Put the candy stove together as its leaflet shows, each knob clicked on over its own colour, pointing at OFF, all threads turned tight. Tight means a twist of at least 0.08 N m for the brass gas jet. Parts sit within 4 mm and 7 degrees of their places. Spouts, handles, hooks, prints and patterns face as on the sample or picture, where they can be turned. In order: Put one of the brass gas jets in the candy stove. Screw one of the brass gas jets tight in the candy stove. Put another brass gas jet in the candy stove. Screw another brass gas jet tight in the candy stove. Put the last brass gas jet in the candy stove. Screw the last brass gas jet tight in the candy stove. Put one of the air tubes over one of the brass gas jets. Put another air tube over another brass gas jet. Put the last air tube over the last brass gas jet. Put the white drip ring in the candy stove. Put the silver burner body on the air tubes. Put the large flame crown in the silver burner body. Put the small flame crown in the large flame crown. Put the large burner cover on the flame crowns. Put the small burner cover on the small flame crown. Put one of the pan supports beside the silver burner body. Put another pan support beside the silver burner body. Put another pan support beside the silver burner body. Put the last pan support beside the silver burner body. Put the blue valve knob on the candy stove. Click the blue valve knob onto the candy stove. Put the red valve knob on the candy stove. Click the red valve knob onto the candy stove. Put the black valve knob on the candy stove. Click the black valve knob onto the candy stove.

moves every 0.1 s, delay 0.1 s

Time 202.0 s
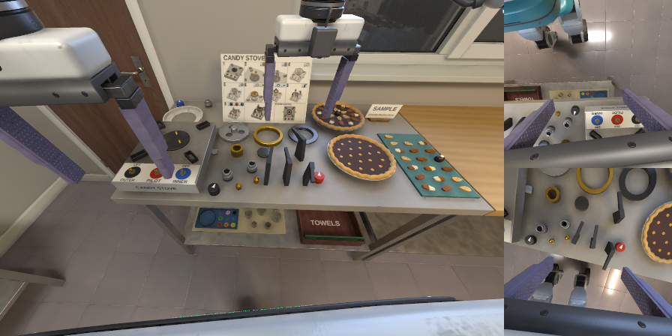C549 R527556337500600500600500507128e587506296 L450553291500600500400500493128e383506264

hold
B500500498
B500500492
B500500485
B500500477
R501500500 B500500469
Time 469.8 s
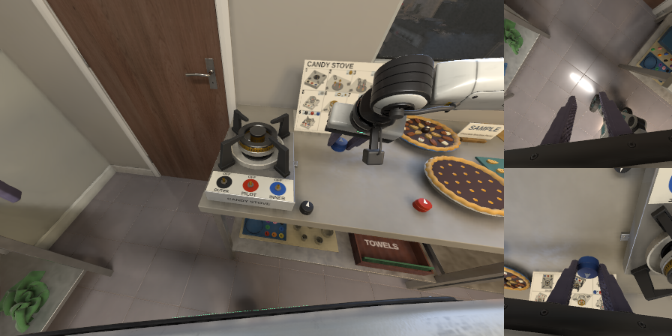C549 R562583342519583552406500533039e618513277 L384570287500600500580500560044e363533222

R453500478500495500500e471484522
R453500478500495500500
R453500479500495500500
R454503479500495500500
R455509480500495500500e459495521
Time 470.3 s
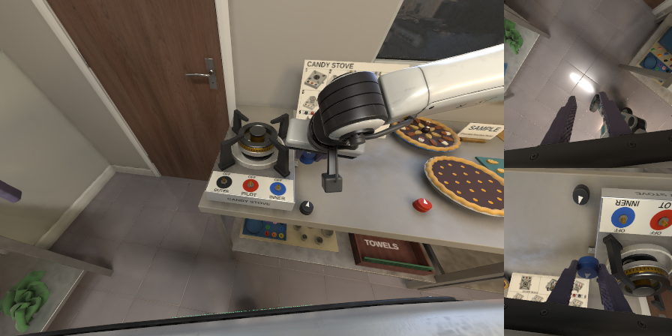C549 R536583330514583554403501524039e601507289 L384570287500600500580500560044e363533222

R462521483500495501500e462502519
R472531488500495501500
R485530493500496500500
R494523497500497500500
R499513499
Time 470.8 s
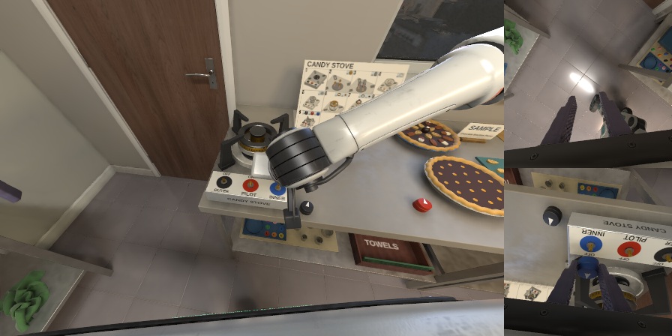C549 R521595323510583555401501516039e583510299 L384570287500600500580500560044e363533222

R500504500
hold
hold
R501506500501500500500
R501512499
R500513499
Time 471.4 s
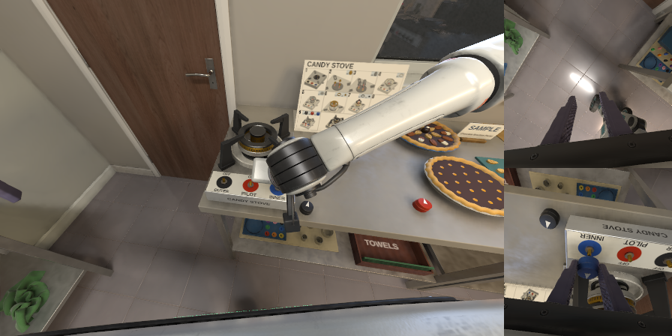C549 R521598323509583556401500515039e582513300 L384570287500600500580500560044e363533222

R500510500
R500509500
R500509500
hold
R500501500
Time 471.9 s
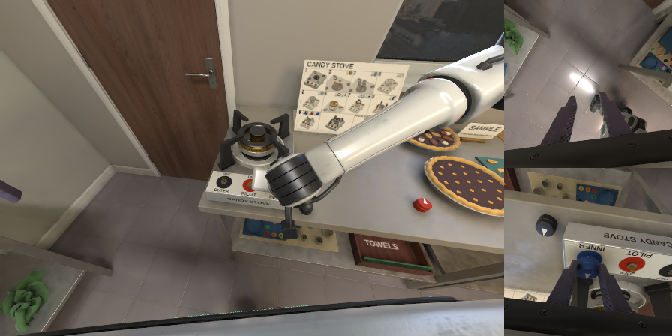C549 R521604323509582556401500515039e581517302 L384570287500600500580500560044e363533222

hold
hold
R500500500500500500514
hold
hold
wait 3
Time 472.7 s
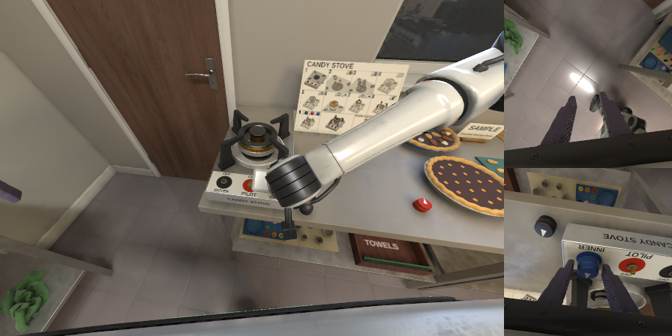C549 R521605323509582556401500515053e581517302 L384570287500600500580500560044e363533222

R500500500499501501500
R500500500495501501500e504495497
R500501500491500501500
R500500500487500502500
R500500499485500503500
R501501499484500503500
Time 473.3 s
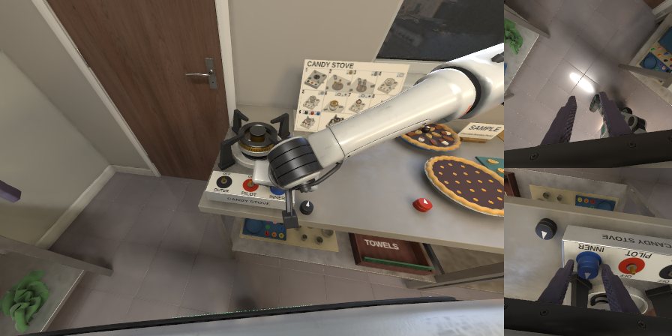C549 R521605323507589545401500516053e584515300 L384570287500600500580500560044e363533222

R500502499483500502500
R499501499483500502500
R500501499484500503500
R500501498485500503500
R500502498487500502500
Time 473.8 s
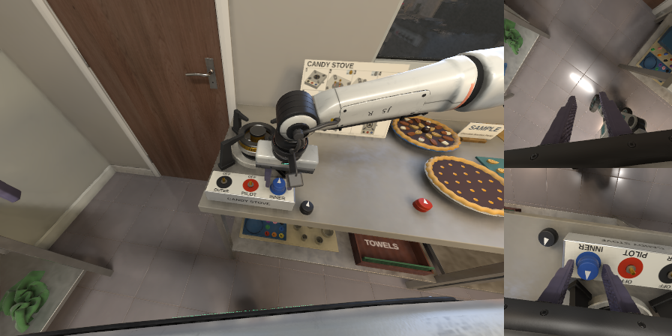C549 R520605322503599516401500516053e590518299 L384570287500600500580500560044e363533222

R500501499491500502500
R500500499494500501500
hold
hold
hold
